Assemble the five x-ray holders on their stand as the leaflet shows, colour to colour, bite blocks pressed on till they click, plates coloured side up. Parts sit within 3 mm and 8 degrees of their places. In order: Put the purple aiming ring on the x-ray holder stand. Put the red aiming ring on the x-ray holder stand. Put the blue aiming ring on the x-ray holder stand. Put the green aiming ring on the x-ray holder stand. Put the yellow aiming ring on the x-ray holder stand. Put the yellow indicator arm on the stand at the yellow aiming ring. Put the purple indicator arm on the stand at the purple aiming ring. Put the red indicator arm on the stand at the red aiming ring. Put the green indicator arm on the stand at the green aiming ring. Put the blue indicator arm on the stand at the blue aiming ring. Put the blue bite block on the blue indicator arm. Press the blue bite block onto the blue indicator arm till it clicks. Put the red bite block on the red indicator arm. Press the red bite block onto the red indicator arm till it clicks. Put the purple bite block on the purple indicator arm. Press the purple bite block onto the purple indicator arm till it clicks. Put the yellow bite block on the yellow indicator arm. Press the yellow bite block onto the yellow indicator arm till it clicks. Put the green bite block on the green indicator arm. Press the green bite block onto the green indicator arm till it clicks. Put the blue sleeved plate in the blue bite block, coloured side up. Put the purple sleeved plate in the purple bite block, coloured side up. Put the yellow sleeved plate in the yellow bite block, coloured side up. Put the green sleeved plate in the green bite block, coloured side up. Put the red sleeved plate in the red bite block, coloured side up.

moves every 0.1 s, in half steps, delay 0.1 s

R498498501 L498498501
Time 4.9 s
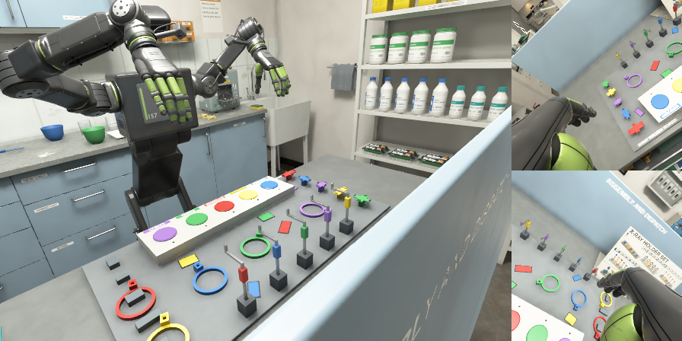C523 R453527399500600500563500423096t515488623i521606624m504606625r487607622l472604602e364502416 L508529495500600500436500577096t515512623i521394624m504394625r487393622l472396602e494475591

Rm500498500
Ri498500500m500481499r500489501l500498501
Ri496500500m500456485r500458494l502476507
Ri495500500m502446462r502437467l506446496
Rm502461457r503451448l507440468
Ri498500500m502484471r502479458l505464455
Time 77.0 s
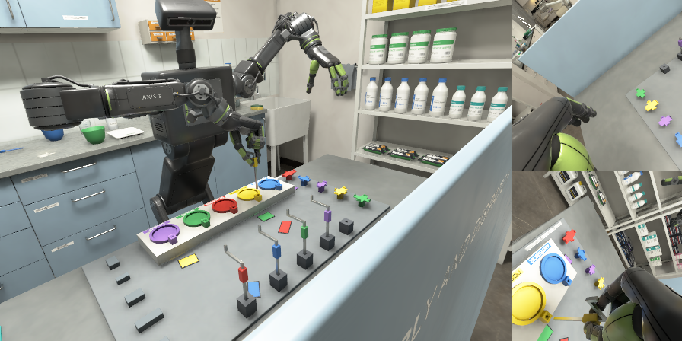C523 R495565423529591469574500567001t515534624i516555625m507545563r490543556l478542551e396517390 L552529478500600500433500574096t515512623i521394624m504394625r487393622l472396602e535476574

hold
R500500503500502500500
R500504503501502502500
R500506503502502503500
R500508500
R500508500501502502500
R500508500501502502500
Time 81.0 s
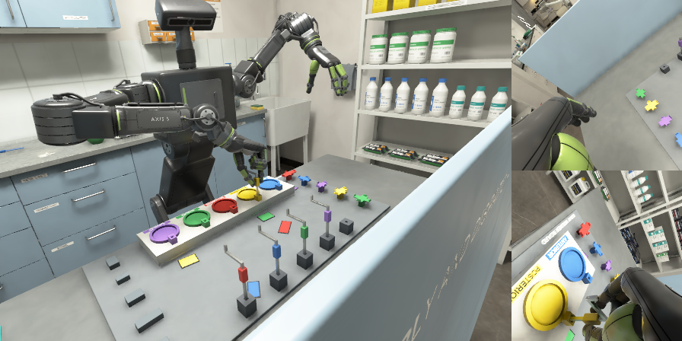C523 R495581423526592470576500565011t515528624i515563625m507545564r490542557l478541552e398525389 L552529478500600500433500574096t515512623i521394624m504394625r487393622l472396602e535476574

Rt500501500i500501500m500499506r500499503
Rm500500505r500501505l500500502
Rm500500505l500500502
hold
Rm499500502r500500502l500500502
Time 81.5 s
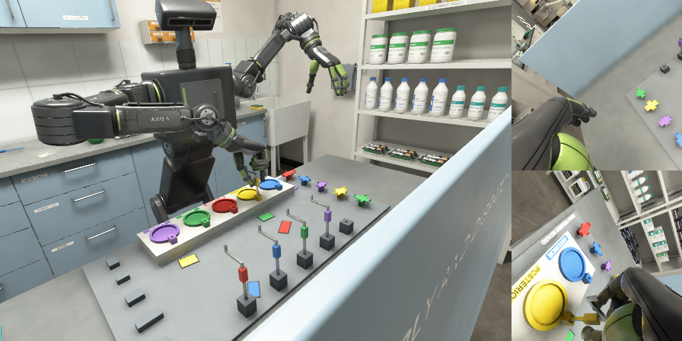C523 R495580424526592470576500565012t515528624i515566625m507543573r490541564l479539557e398525389 L552529478500600500433500574096t515512623i521394624m504394625r487393622l472396602e535476574

hold
R495488504t500498500i500502500m500500501r500499501l500500502
R492472509r500499501
R487460513
R484456515e488472501
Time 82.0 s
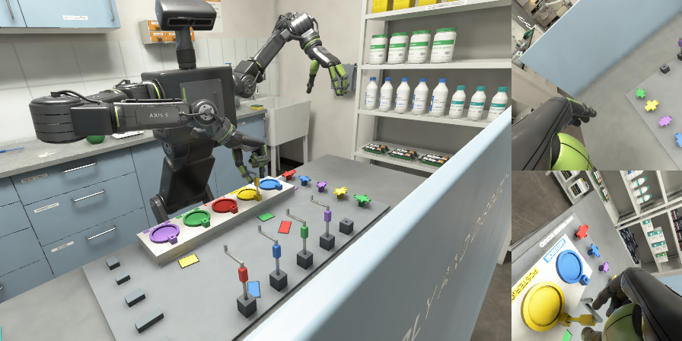C523 R494576425526592470576500565014t515526624i515568625m507543574r490540566l478539560e397523389 L552529478500600500433500574096t515512623i521394624m504394625r487393622l472396602e535476574

R496454501
R517456477
R542464450
R561472425499500498500
R570482413498500497500
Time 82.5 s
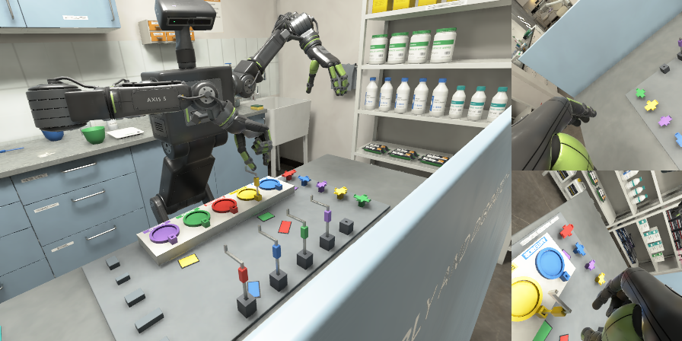C523 R502566416526592470576500565015t515526624i515568625m507543574r490540566l478539560e401518390 L552529478500600500433500574096t515512623i521394624m504394625r487393622l472396602e535475574

R573490408e551508501
R570496408498498497500e558508503
R570502408
R570510413496500495500
R560518423
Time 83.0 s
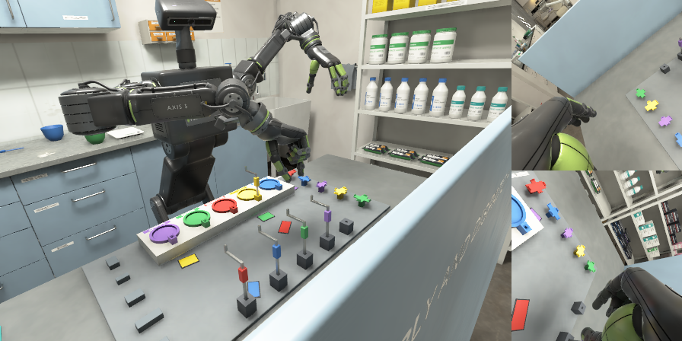C523 R522566391528591469575499566015t515526624i515568625m507543574r490540566l478539560e417522391 L552529478500600500433500574096t515512623i521394624m504394625r487393622l472396602e535476574

R546522439496500498500
R529528462
R515524481
hold
hold
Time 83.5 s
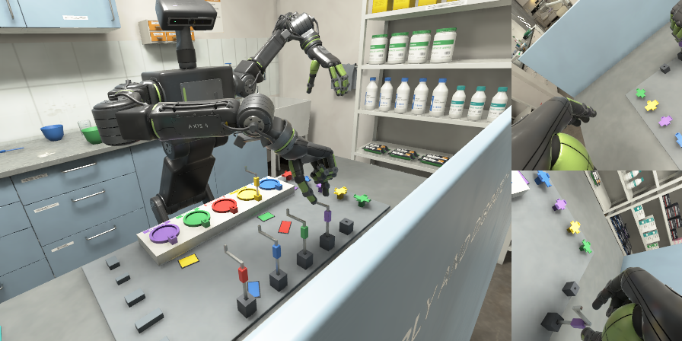C523 R530572381529590468575500566015t515526624i515568625m507543574r490540566l478539560e426528393 L552529478500600500433500574096t515512623i521394624m504394625r487393622l472396602e535476574

R496498501499500498500
hold
R500506497
R508518494501498502500
R513528490
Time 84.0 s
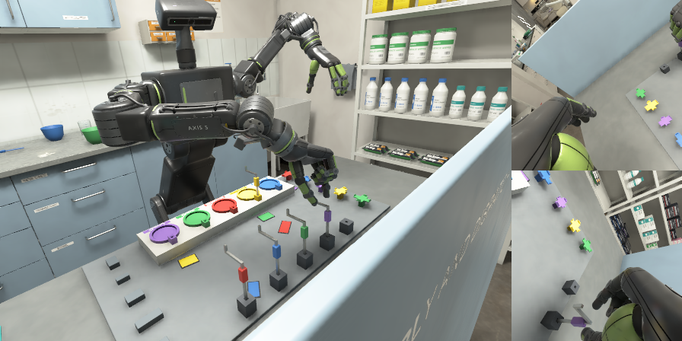C523 R530574380529590468574500567015t515526624i515568625m507543574r490540566l478539560e427529394 L552529478500600500433500574096t515512623i521394624m504394625r487393622l472396602e535476574

R510528490
R508524491e513508507
R504520492
R502514493
R500512497
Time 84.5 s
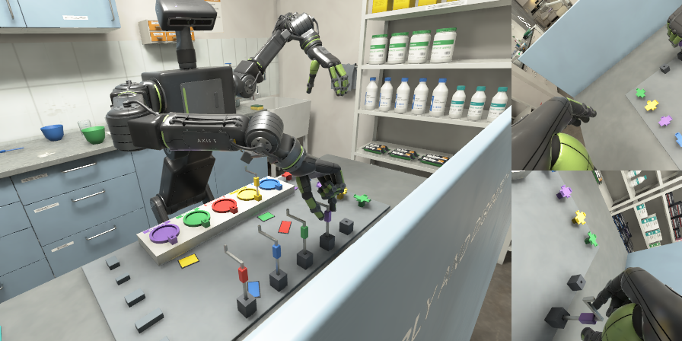C523 R533581378529590468574500567015t515526624i515568625m507543574r490540566l478539560e431532395 L552529478500600500433500574096t515512623i521394624m504394625r487393622l472396602e534476574

R502506499
hold
R497498500
hold
R496498501
Rt500505500i500496500
hold
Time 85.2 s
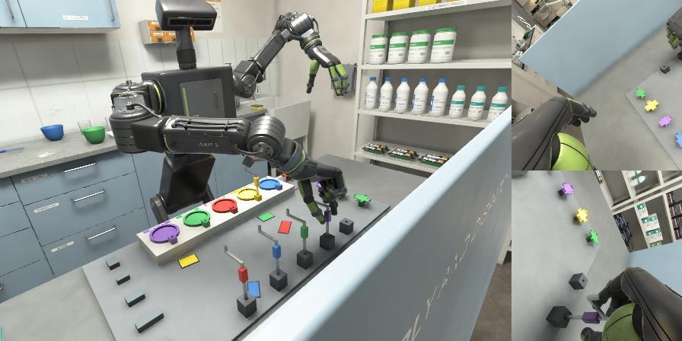C523 R533582378529590468574500567015t515526624i515568625m507543574r490540566l478539560e432533396 L552529478500600500433500574096t515512623i521394624m504394625r487393622l472396602e534476574

Ri500496500
Rt500504500i500496500
Ri500496500
Rt499503500i500496500
Rt499504500i500496500
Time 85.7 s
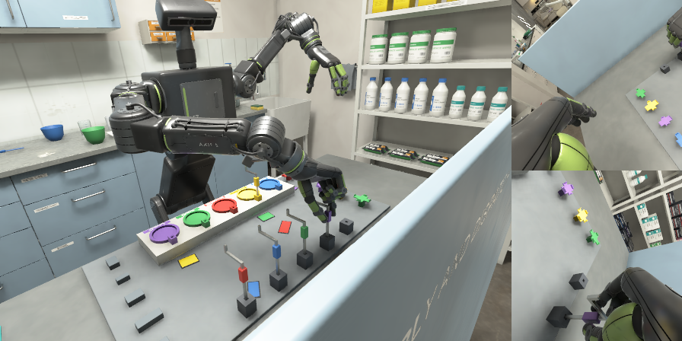C523 R533582378529590468574500567004t515533624i516561625m507543574r490540566l478539560e432533396 L552529478500600500433500574096t515512623i521394624m504394625r487393622l472396602e535476574

Rt500504500i501495500
Rt500502500i500499500
Rt501504498i501495498
Rt501510496i501490496m500500497r500500497l501500497
Rt501514495i502486495
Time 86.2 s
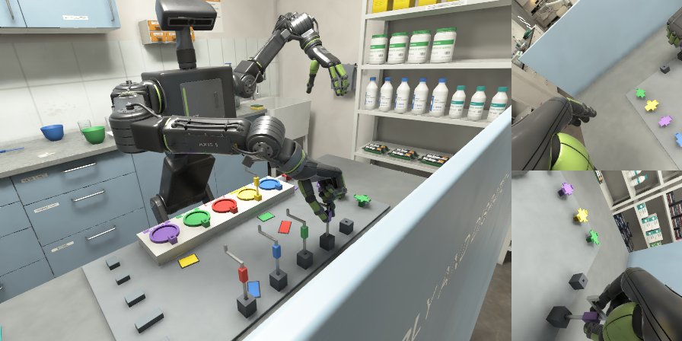C523 R533582378529590468574500567001t515535624i516558625m507543574r490540566l478539559e432533396 L552529478500600500433500574096t515512623i521394624m504394625r487393622l472396602e535476574

Rt501513496m500500497r500500497
Rm500500497r500500497l501501497
Rm500500497r500500497
Rm500500497r500500497l500501498
Rm500500497r500500497l500500498
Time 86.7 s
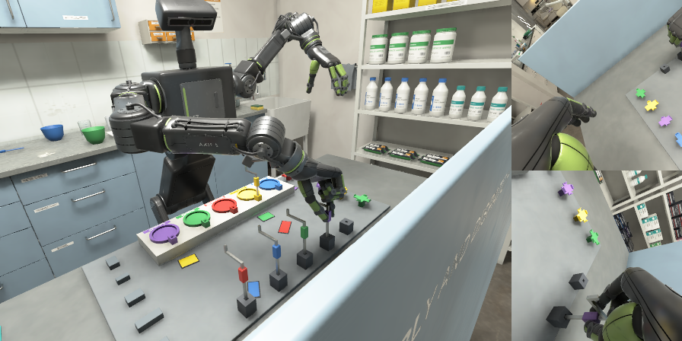C523 R533582378529590468574500567000t515535624i516557625m507544569r490540560l479540555e432533396 L552529478500600500433500574096t515512623i521394624m504394625r487393622l472396602e534476574

R497496500
R499492498m500500497r500501498l500501498
R499480498
R498462501
R491450502m500501498r499501499l500501499
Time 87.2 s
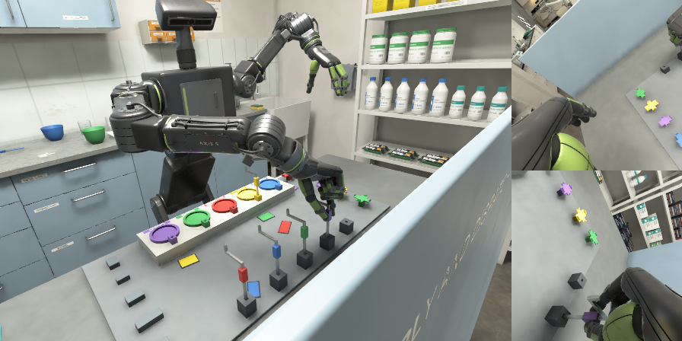C523 R534579377529590468574500567000t515535624i516557625m507544565r491541557l479541552e432531396 L552529478500600500433500574096t515512623i521394624m504394625r487393622l472396602e534476574

R481448502
R453454501
R416464502r500501499e415476475
R384472501
R371480504503500500500
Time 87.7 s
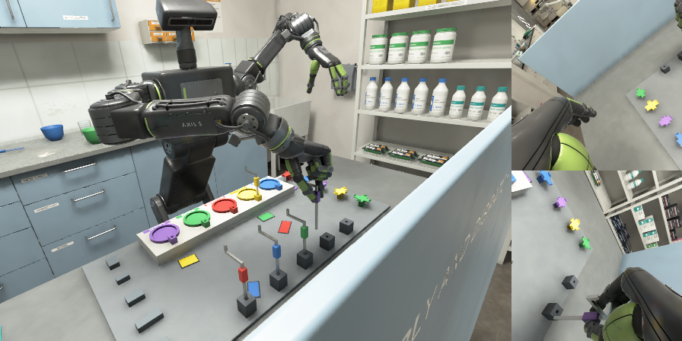C523 R521568377529590467574500567001t515535624i516557625m507545563r490542556l478542551e414525390 L552529478500600500433500574096t515512623i521394624m504394625r487393622l472396602e535475574

R368486503
R370488505
R370492505e377500514
R370494505e382500523
R370494505e384500534
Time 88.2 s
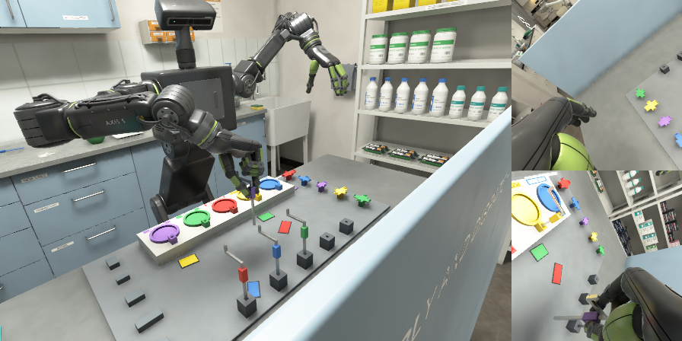C523 R486565378529590468574500567001t515535624i516557625m507545563r490542556l478542551e380525392 L552529478500600500433500574096t515512623i521394624m504394625r487393622l472396602e535476574

R370496505501500502500
R374498504
R384502504
R404504503
R427504503
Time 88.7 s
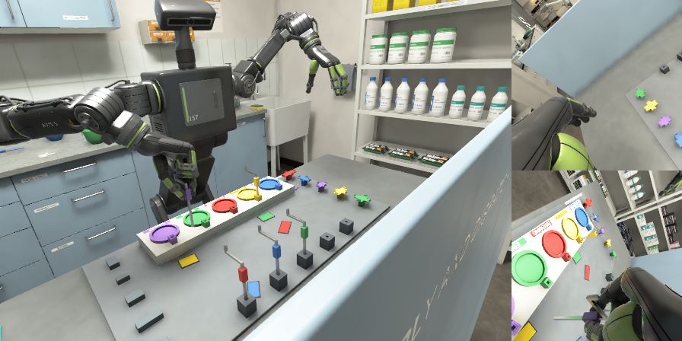C523 R454565379529590468575500566001t515535624i516557625m507545563r490542556l478542551e354526405 L552529478500600500433500574096t515512623i521394624m504394625r487393622l472396602e535476574

R457502503
R482500503
hold
R500500500501500502500
hold
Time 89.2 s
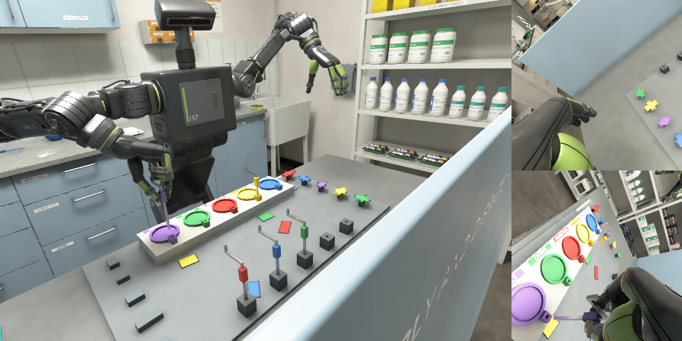C523 R446565379529591469574500567001t515535624i516557625m507545563r490542556l478542551e350526408 L552529478500600500433500574096t515512623i521394624m504394625r487393622l472396602e535476574

hold
hold
hold
R502496503
hold
hold
